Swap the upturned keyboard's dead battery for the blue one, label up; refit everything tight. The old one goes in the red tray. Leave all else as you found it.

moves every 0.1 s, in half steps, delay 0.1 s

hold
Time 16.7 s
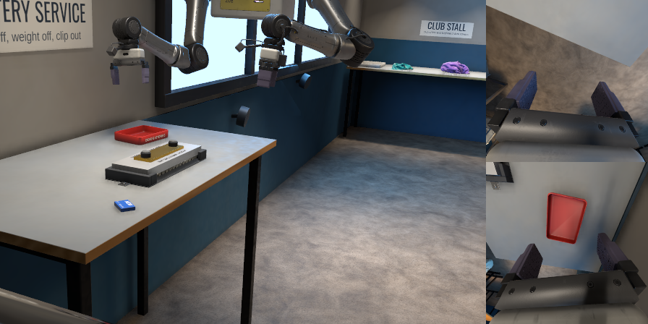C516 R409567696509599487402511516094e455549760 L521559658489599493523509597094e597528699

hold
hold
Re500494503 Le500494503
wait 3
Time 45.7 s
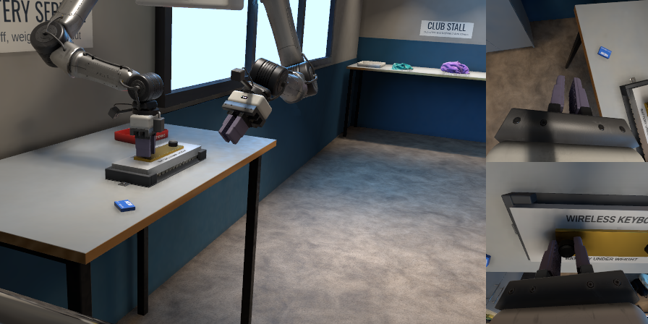C516 R438601595500600500509500600025e367532629 L494572534451571448427500569012e543551634

R500496500500382500500
R500496500500380500500
R500496500500380500500e504452452
R500496500500380500500
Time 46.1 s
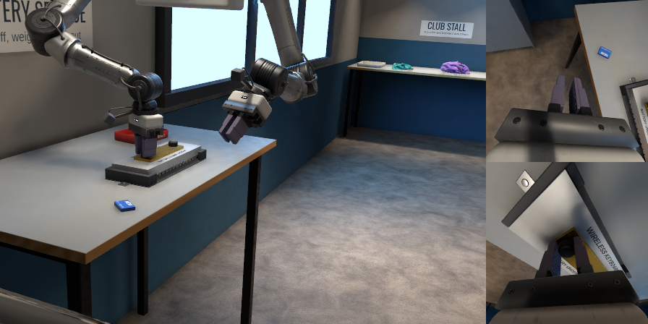C516 R438601595500600500428500569025e367524620 L494572534451571448427500569012e543551634

R500496500500382500500
R500496500500382500500
R500496500500380500500
R500496500500378500500
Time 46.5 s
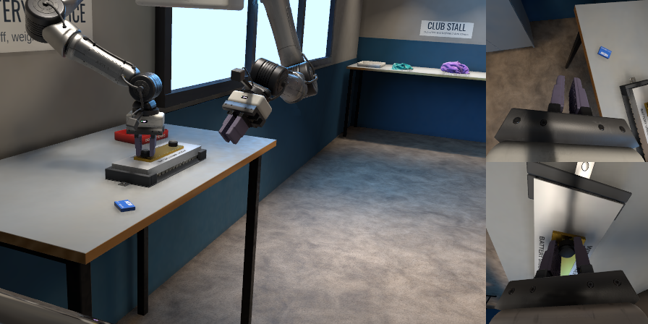C516 R438601595500600500401500487025e369514611 L494572534451571448427500569012e543551634

R500496500500386500500
R500496500500430500500
R500496500500476500500
hold
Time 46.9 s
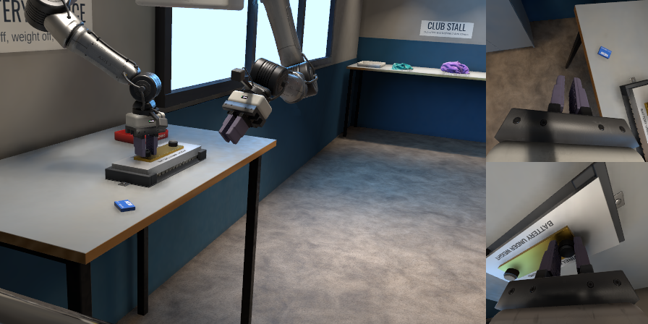C516 R438601595500600500429500429025e373507605 L494572534451571448427500569012e543551634

hold
R500496500500500500511
hold
hold
hold
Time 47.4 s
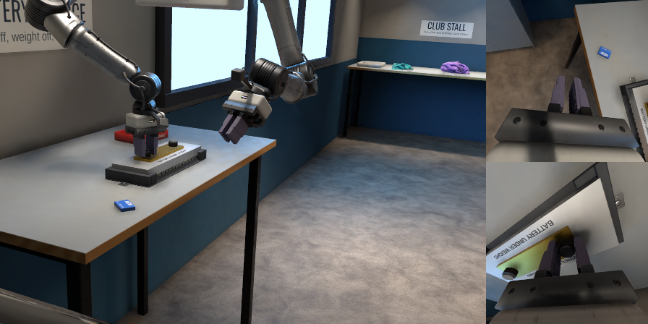C516 R438601595500600500430500429031e373506605 L494572534451571449427500569012e543551634

hold
hold
R501500498500510500500
R501500498500550500500e493512509
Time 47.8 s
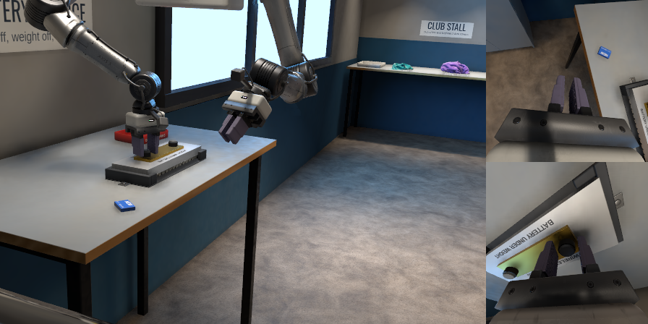C516 R438600595500600500429500430036e373506605 L494572534451571449427500569012e543551634

R500500500500594500500
R500502503500616500500
R500502503500618500500
R500500500500620500500
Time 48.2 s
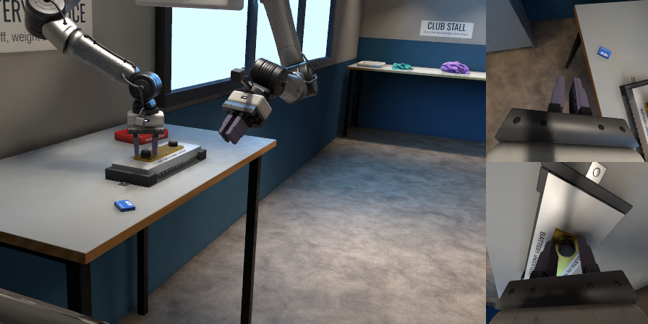C516 R438600595500600501400500492036e370512609 L494572534451571449427500569012e543551634

R501500498499620502500
R500500500499618502500
R500502500500620500500
R500502500500618500500
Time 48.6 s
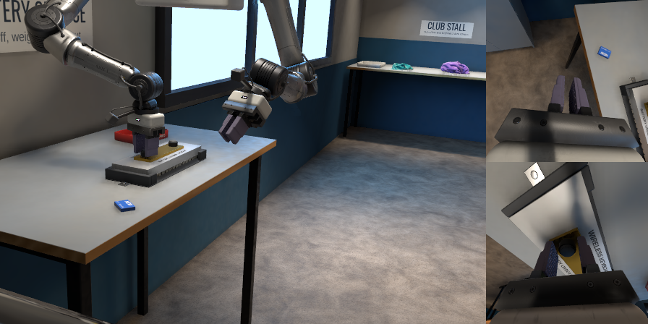C516 R438600595500600500432500573036e367522618 L494572534451571449427500569012e543551634

R500500500500618500500
R500500500500620500500e504538541
R500502500500620500500
R500500500499618502500
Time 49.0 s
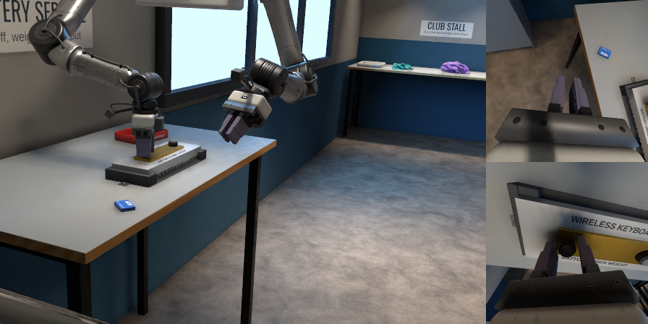C516 R438600595500600500515500599036e367531628 L494572534451571449427500569012e543551634

R502500501499618502500
R502500501500620500500
R500502500500620500500
R500502500500618500500e526534545
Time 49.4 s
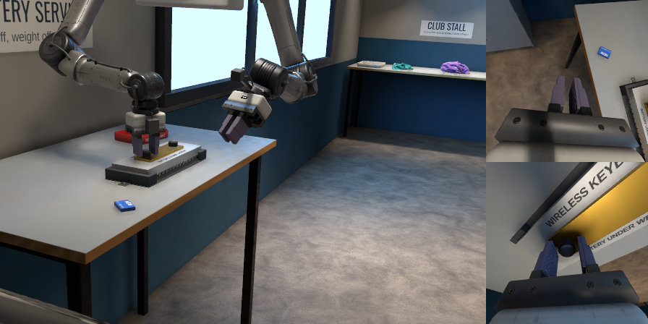C516 R438600595500600501587500550036e371540638 L494572534451571449427500569012e543551634

R500500500499618502500
R500500500499618502500
R502500501498618499500
R502502501500618500500e544528547
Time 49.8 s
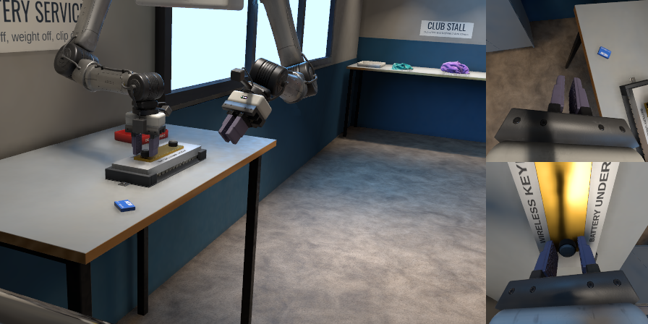C516 R438601595500600500593500463036e377548649 L494572534451571449427500569012e543551634

R500502500500620500500
R501500498499620502500
R502500501500620500500e561520545
R500500500500620500500
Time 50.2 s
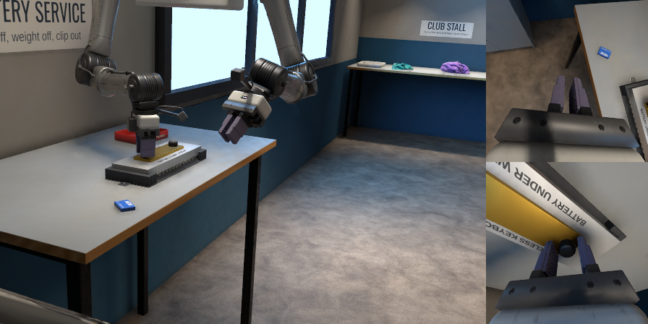C516 R438601595500600500529500404036e389553660 L494572534451571449427500569012e543551634

R500500497499618502500
R503500500499618502500e572506538
R502500501500610500500e577502535
R498500499500568500500
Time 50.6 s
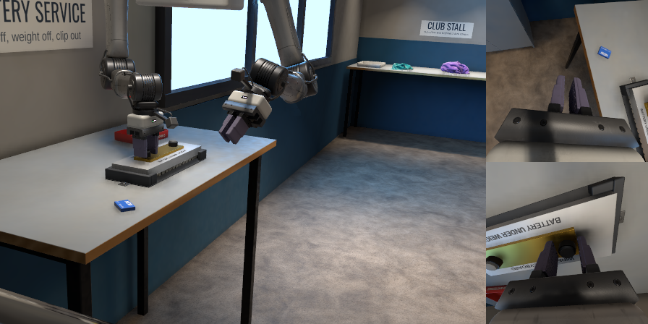C516 R438601595500600500444500417036e404556669 L494572534451571449427500569012e543551634

R500500500499524502500
hold
hold
R503500500500498500464
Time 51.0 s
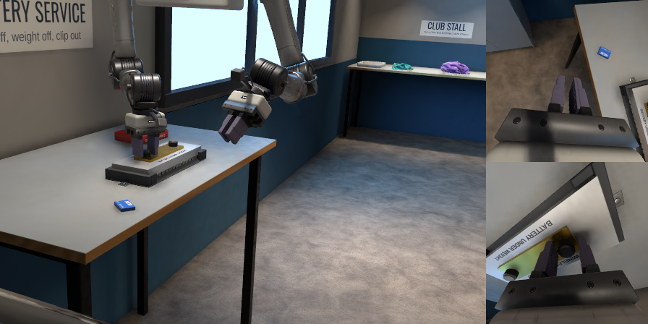C516 R438601595500600500428500431036e411556672 L494572534451571449427500569012e543551634

hold
hold
hold
hold
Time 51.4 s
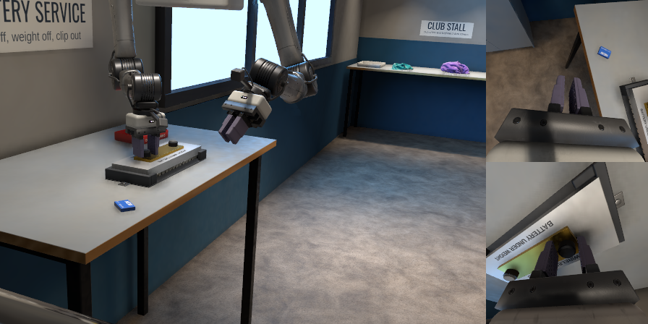C516 R438601595500600500428500430031e411556672 L494572534451571449427500569012e543551634

hold
R500500500500492500500
R500498500500454500500
R500498500500410500500
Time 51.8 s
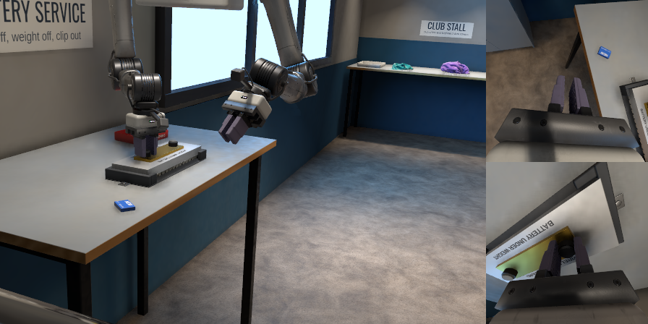C516 R438601595500600500433500426025e410556672 L494572534451571449427500569012e543551634

R500498500500390500500
R500498500500386500500e425492459
R500498500500386500500
R500498500500386500500
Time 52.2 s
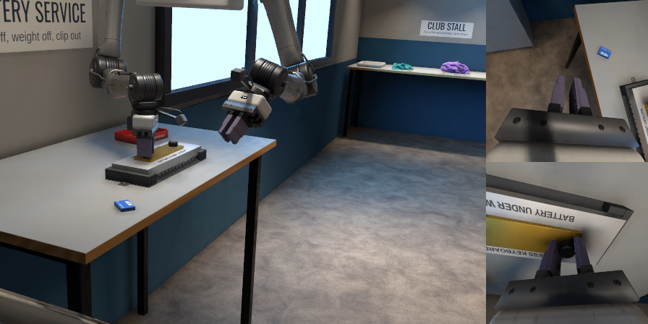C516 R438601595500600500508500400025e397555665 L494572534451571448427500569012e543551634

R500498500500386500500
R500498500500386500500e441476449
R500498500500386500500
R500498500500386500500
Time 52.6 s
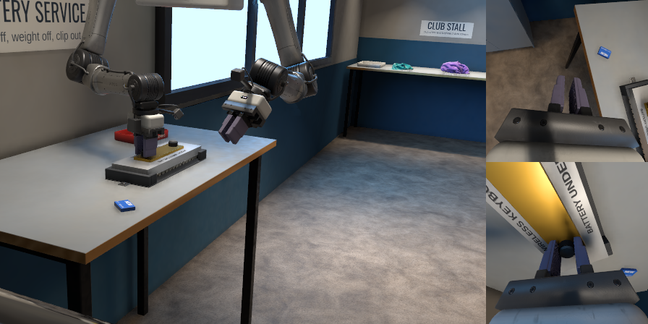C516 R438601595500600500581500441025e384551656 L494572534451571448427500569012e543551634

R500498500500386500500
R500496500500386500500
R500496500500386500500e465464447
R500496500500386500500
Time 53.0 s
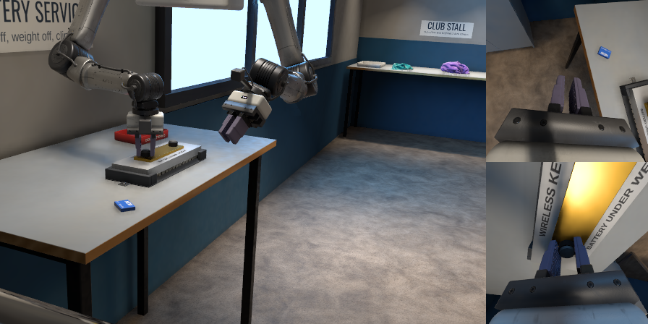C516 R438601595500600500597500523025e375545645 L494572534451571448427500569012e543551634

R500496500499386502500
R500496500499386502500
R500496500500386500500
R500496500500386500500
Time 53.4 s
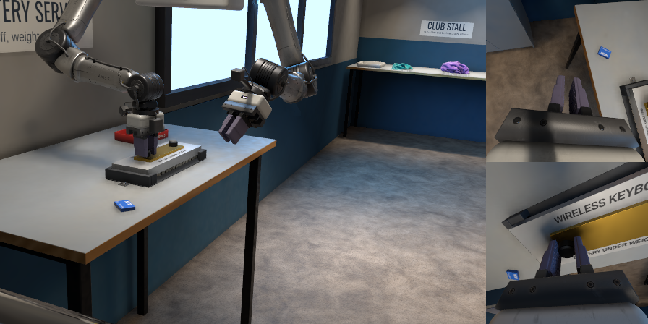C516 R438601595500600500546500589025e369537635 L494572534451571448427500569012e543551634

R500496500500386500500e490456451
R500496500500386500500
R500496500500386500500
R500496500500386500500
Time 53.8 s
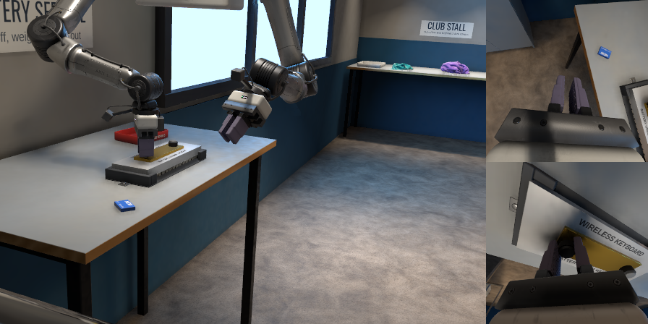C516 R438601595500600500463500593025e367528625 L494572534451571448427500569012e543551634

R500496500500386500500
R500494500500388500500
R500494500500386500500e509452456
R500494500500386500500
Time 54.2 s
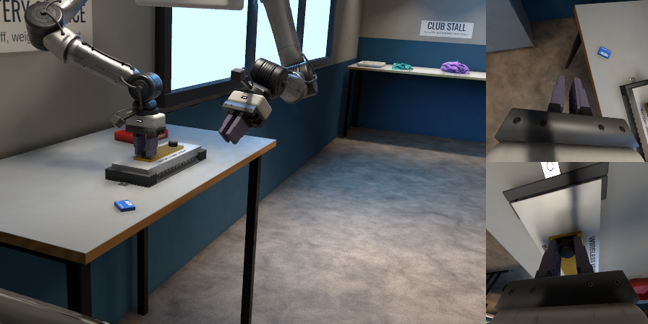C516 R438601595500600500406500533025e367520616 L494572534451571448427500569012e543551634

R500494500500386500500
R500494500500386500500
R500494500500386500500
R500494500500394500500
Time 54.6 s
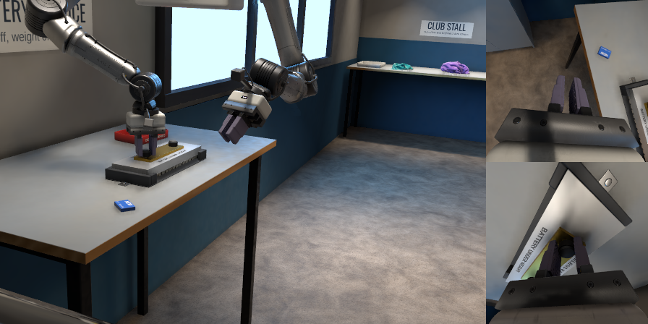C516 R438601595500600500413500450025e371511608 L494572534451571448427500569012e543551634

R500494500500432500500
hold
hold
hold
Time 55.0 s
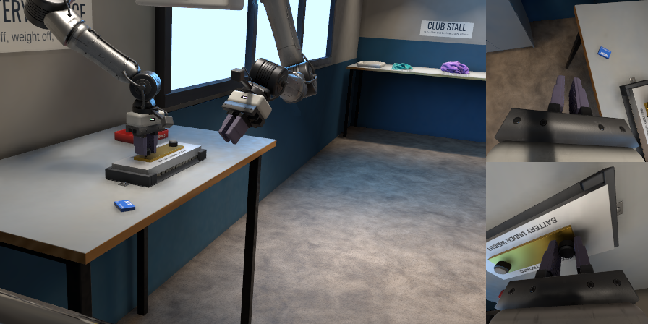C516 R438600595500600500440500420025e373505604 L494572534451571448427500569012e543551634

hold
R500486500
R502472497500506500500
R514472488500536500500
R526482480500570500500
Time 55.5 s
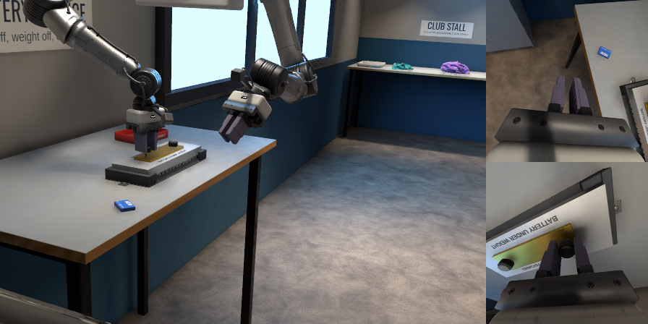C516 R438597595500600500439500421026e372503603 L494572534451571449427500569012e543551634

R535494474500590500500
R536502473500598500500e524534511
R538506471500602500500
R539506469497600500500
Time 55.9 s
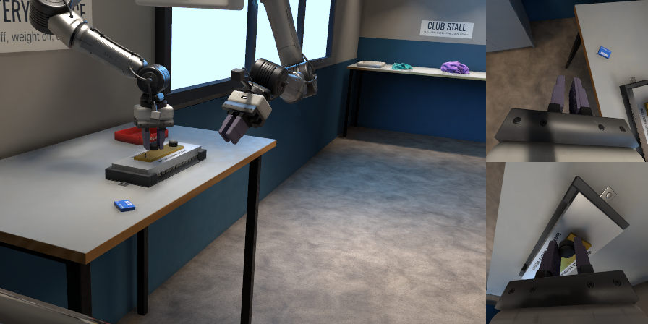C516 R445595589500600501404500472025e376509605 L494572534451571449427500569012e543551634

R538506471499600502500
R538506471500600500500
R538506471500602500500
R538506471498600499500
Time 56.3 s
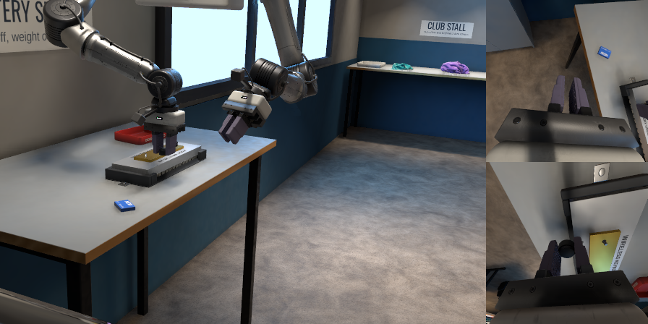C516 R453596583500600501411500546025e383517609 L494572534451571449427500569012e543551634

R536508473497600500500e544526512
R532512475500602500500e546524513
R525522481500602500500
R513532490500600500500
